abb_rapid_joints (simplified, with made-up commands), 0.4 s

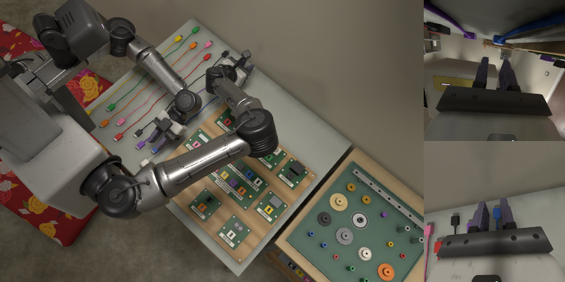R joints 98 25 -126 99 20 -62 -65, 662 -132 53, 88 -5 -47, -6 -100 0, 25. L joints 72 2 -96 96 136 -84 89, 235 -108 56, -90 1 -43, -1 -100 0, 25. Torso joints 225. Base. Camera 51 -512 1185, 26 23 -94, 68 -73 1
T_ROB_R: MoveAbsJ [97.9,25.0,-126.2,98.7,19.9,-62.2,-65.1], v10, fine, tool0;
T_ROB_R: g_MoveTo 24.9;
T_ROB_L: MoveAbsJ [71.6,1.9,-95.5,96.2,136.1,-83.8,88.6], v10, fine, tool0;
T_ROB_L: g_MoveTo 24.5;
Set_torso [224.8];
Set_base [0.0,0.0,0.0];

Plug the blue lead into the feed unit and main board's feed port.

T_ROB_R: MoveAbsJ [93.8,21.5,-125.4,95.0,18.6,-70.7,-60.3], v50, fine, tool0;
T_ROB_L: MoveAbsJ [69.9,1.3,-96.9,94.1,134.6,-85.0,86.3], v50, fine, tool0;
